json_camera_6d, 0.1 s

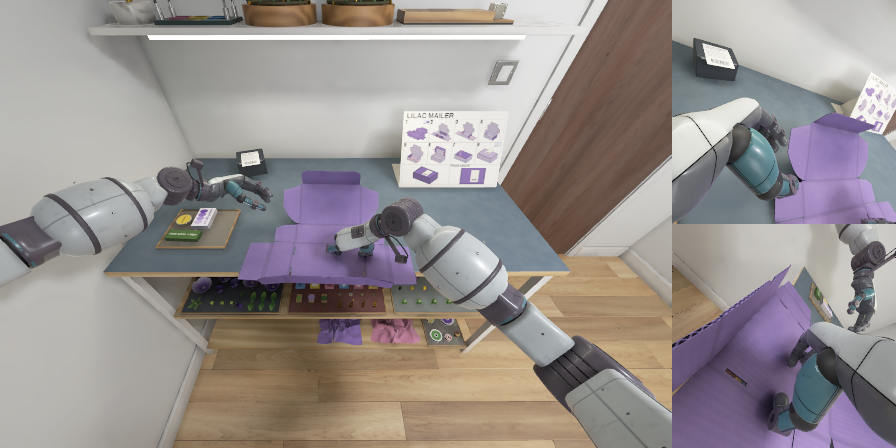R 45 95 786, -1 45 90, -100 -4 1, 30, tips 25 23 134, 24 94 136, 9 54 93. L -240 -79 799, 84 46 29, -1 55 -83, 52, tips 21 -20 153, 30 -93 155, 6 -93 155. Base. Head 0 45. Camera 1447, 0 -71 -70
{"right": {"position": [0.045, 0.095, 0.786], "rotation": [-0.037, 0.894, -0.446, -0.999, -0.036, 0.011], "gripper": 0.030, "thumb": [0.025, 0.023, 0.134], "index": [0.024, 0.094, 0.136], "middle": [0.009, 0.054, 0.093]}, "left": {"position": [-0.240, -0.079, 0.799], "rotation": [0.542, -0.696, -0.471, -0.010, 0.555, -0.832], "gripper": 0.052, "thumb": [0.021, -0.020, 0.153], "index": [0.030, -0.093, 0.155], "middle": [0.006, -0.093, 0.155]}, "base": [0.000, 0.000, 0.000], "head": [0.002, 0.784]}

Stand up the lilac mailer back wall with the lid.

{"right": {"position": [0.044, 0.109, 0.800], "rotation": [-0.028, 0.893, -0.449, -1.000, -0.019, 0.023], "gripper": 0.036, "thumb": [0.025, 0.022, 0.136], "index": [0.023, 0.104, 0.140], "middle": [0.009, 0.055, 0.093]}, "left": {"position": [-0.244, -0.051, 0.821], "rotation": [0.433, -0.791, -0.432, -0.014, 0.473, -0.881], "gripper": 0.057, "thumb": [0.021, -0.016, 0.153], "index": [0.030, -0.097, 0.155], "middle": [0.006, -0.097, 0.155]}, "base": [0.000, 0.000, 0.000], "head": [0.000, 0.784]}
